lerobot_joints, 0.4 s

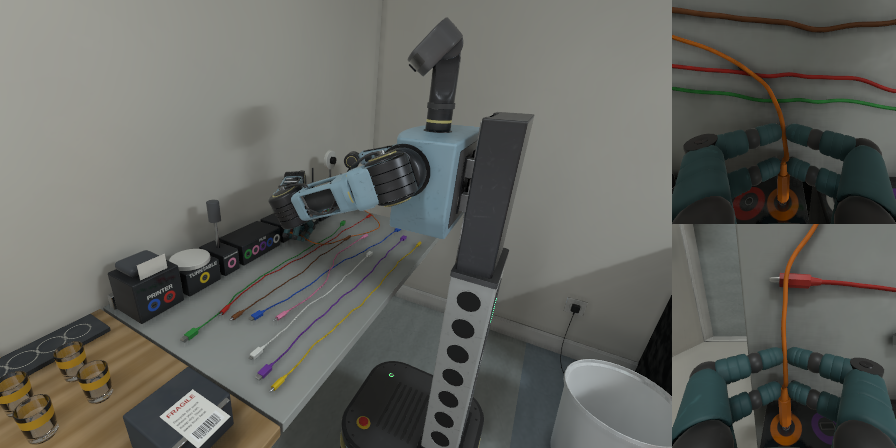R joints 67 62 -83 82 83 -80 -70, 484 -390 14, -8 1 -100, 0 100 1, 0, tips 19 -7 111, 19 9 111, -19 10 110, -19 -10 110. L joints 65 8 -79 69 68 -90 -31, 487 -1 15, -7 0 -100, 0 100 0, 1, tips 19 8 110, 19 -9 111, -19 -10 109, -19 9 109. Torso joints 662. Base. Camera -189 884 566, 47 -79 -40, -85 -52 2
{"right_j1.pos": 67.3, "right_j2.pos": 62.1, "right_j3.pos": -82.6, "right_j4.pos": 81.8, "right_j5.pos": 83.0, "right_j6.pos": -79.8, "right_j7.pos": -70.2, "right_grip.pos": 0, "right_thumb_x.pos": 18.6, "right_thumb_y.pos": -6.8, "right_thumb_z.pos": 110.9, "right_index_x.pos": 18.6, "right_index_y.pos": 8.9, "right_index_z.pos": 110.8, "right_middle_x.pos": -18.6, "right_middle_y.pos": 10.0, "right_middle_z.pos": 109.7, "right_ring_x.pos": -18.6, "right_ring_y.pos": -9.8, "right_ring_z.pos": 109.6, "left_j1.pos": 65.2, "left_j2.pos": 8.0, "left_j3.pos": -78.7, "left_j4.pos": 68.8, "left_j5.pos": 67.9, "left_j6.pos": -89.9, "left_j7.pos": -31.1, "left_grip.pos": 1, "left_thumb_x.pos": 18.6, "left_thumb_y.pos": 8.3, "left_thumb_z.pos": 110.2, "left_index_x.pos": 18.6, "left_index_y.pos": -8.9, "left_index_z.pos": 110.5, "left_middle_x.pos": -18.6, "left_middle_y.pos": -9.8, "left_middle_z.pos": 109.4, "left_ring_x.pos": -18.6, "left_ring_y.pos": 9.3, "left_ring_z.pos": 109.3, "t1.pos": 661.7, "forward.pos": 0.0, "left.pos": 0.0, "turn_left.pos": 0.0}

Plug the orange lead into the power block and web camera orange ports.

{"right_j1.pos": 68.4, "right_j2.pos": 58.0, "right_j3.pos": -82.2, "right_j4.pos": 75.9, "right_j5.pos": 82.9, "right_j6.pos": -80.9, "right_j7.pos": -72.2, "right_grip.pos": 0, "right_thumb_x.pos": 18.6, "right_thumb_y.pos": 1.3, "right_thumb_z.pos": 102.9, "right_index_x.pos": 18.6, "right_index_y.pos": -3.9, "right_index_z.pos": 99.9, "right_middle_x.pos": -18.6, "right_middle_y.pos": -4.1, "right_middle_z.pos": 99.9, "right_ring_x.pos": -18.6, "right_ring_y.pos": 4.4, "right_ring_z.pos": 99.7, "left_j1.pos": 66.6, "left_j2.pos": 4.9, "left_j3.pos": -78.0, "left_j4.pos": 61.3, "left_j5.pos": 68.5, "left_j6.pos": -89.5, "left_j7.pos": -35.5, "left_grip.pos": 0, "left_thumb_x.pos": 18.6, "left_thumb_y.pos": -0.3, "left_thumb_z.pos": 103.2, "left_index_x.pos": 18.6, "left_index_y.pos": 3.6, "left_index_z.pos": 100.1, "left_middle_x.pos": -18.6, "left_middle_y.pos": 3.7, "left_middle_z.pos": 99.2, "left_ring_x.pos": -18.6, "left_ring_y.pos": -3.3, "left_ring_z.pos": 100.3, "t1.pos": 661.7, "forward.pos": -0.7, "left.pos": 0.0, "turn_left.pos": -0.1}
